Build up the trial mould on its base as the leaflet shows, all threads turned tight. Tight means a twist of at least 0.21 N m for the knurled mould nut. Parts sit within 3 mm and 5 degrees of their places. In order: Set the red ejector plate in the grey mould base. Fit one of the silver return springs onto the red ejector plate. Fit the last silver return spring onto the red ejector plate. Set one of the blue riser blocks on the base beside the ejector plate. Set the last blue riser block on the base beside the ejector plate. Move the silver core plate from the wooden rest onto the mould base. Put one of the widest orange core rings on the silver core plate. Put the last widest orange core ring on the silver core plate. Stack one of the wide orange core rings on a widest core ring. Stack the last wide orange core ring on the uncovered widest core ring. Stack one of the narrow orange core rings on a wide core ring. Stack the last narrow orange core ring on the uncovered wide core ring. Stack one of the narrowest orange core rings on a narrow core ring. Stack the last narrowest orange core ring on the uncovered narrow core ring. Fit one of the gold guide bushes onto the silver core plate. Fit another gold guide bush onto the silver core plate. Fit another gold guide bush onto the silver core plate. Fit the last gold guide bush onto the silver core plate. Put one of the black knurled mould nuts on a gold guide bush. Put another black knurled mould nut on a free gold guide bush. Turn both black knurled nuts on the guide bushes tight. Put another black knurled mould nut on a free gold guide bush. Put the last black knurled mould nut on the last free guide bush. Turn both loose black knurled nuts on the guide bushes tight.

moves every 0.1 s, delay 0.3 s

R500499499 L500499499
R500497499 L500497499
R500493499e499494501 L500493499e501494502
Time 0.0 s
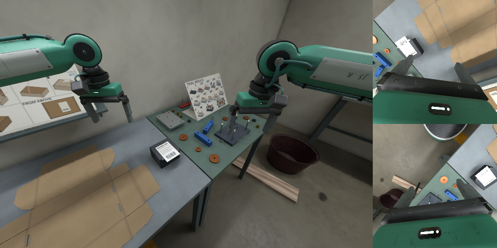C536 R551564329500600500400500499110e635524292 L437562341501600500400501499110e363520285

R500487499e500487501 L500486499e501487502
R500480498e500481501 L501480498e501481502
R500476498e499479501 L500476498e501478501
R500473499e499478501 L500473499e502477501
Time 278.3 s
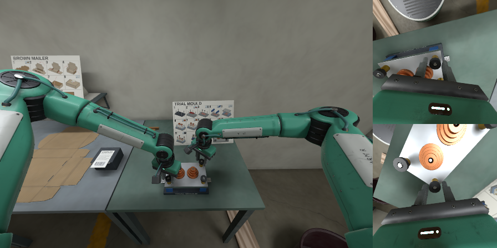C536 R520633350501600501413500550037e605554323 L481634327500600499401500517038e403528319

R500499499500488500463 L500499499501446500463e505493499
L500499499501466500500
L500499499500488500500
hold
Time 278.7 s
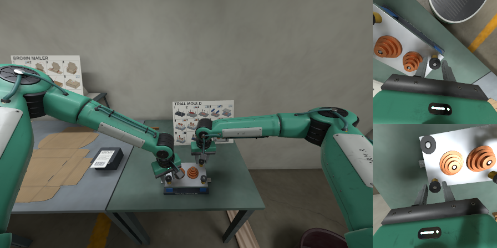C536 R520632350500600500400500490037e606555322 L481633327500600499424499435038e405525319

hold
hold
R500499499501524500500 L500499498500524500500
R500499499501547500500e498499501 L500499498500548500500e496509502
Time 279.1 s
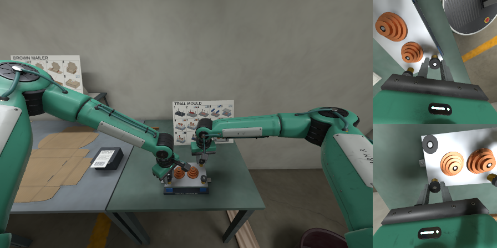C536 R520632350500600500400500490028e606554322 L482633327500600499438500421029e406524319

R500499499501556500500 L500499498500558500500
R500499499501557500500 L500499498500559500500e495507501
R500499499501557500500 L500499499499559500500
R500499499501557500500e499500501 L500499499499559500500e496507501
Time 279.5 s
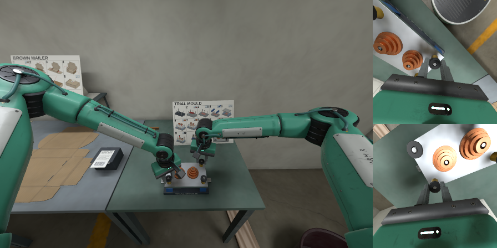C536 R520633349500600500410500544028e606554322 L481633327500600500406500467029e404527319

R500499499501558500500 L500499499500558499500
R500499499501558500500 L500499499500558499500e497506501
R500499499502557500500 L500499499500558500500
R500499499502557500500 L501499498500558500500
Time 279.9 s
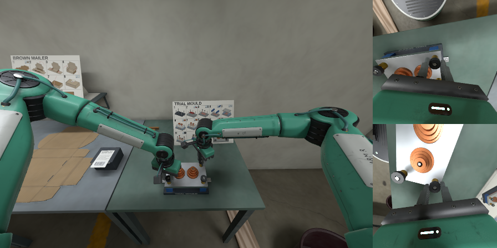C536 R520632350500600500475500597028e606554322 L481633327500600499414500551029e402529319

R500499499501557500500e498499501 L501499498499558500500e497507501
R500499500501557500500 L501499498499559500500
R500499500501557499500 L501499498499559499500e497504500
R500499500502557499500 L501499498499558499500
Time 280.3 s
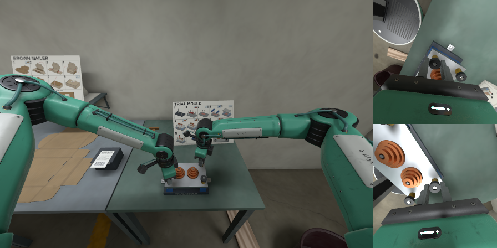C536 R520633349500600500556500583028e606555322 L481634327500600500483500599029e401532320

R500499500502557499500 L501499498500558500500
R500499500501558500500e498499501 L501499498500559500500e498505501
R500499500501558500500 L500499498499559500500
R501499500501557499500 L500499498499558500500e498504501
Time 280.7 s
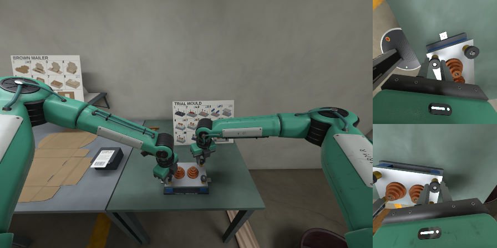C536 R520632349500600500599500512028e606555322 L481633327500600500565500576029e400534320

R501498500501557499500 L500498498499558500500
R501498500502557499500 L500498498500558500500e498502500
R501498500501557499500 L500498498500558500500
R501498500501554500500 L500498498499558500500e497503500
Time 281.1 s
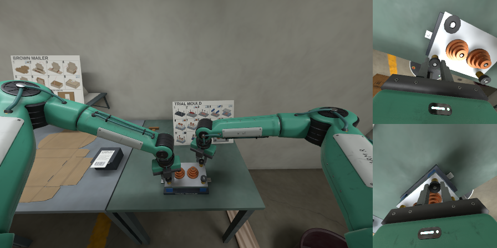C536 R520633349500600500574500432028e606555322 L481634327500600499600500499029e399536320

R501498499501534500500 L500498498499558500500
R501498499501512499510 L500498498500554500510e498502500
R501498499501502499509 L500498498500534499509
L500498498499513500500
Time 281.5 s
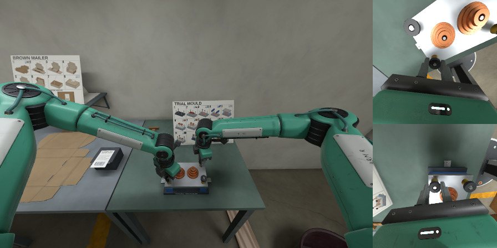C536 R520633349500600500512500401028e606555322 L481633327500600500564500423029e399536320

hold
R500500500 L500500500500500500500
hold
hold
